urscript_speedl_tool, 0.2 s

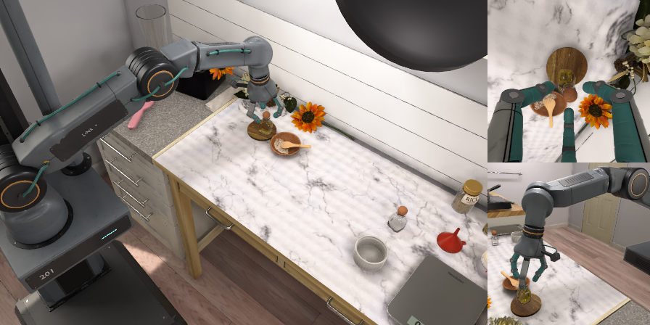R 66 907 1043, 14 98 13, 73 -19 65, 51, tips 0 -34 147, 29 17 147, -29 17 147. Camera 1002, 0 74 67, 100 0 0

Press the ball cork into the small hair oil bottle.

speedl(in_tool([0.004, -0.013, -0.130, 0.00, 0.00, 0.00]), a=5)
rq_move(148)
set_thumb([0.000, 0.000, 0.000])
set_index([0.000, 0.000, 0.000])
set_middle([0.000, 0.000, 0.000])
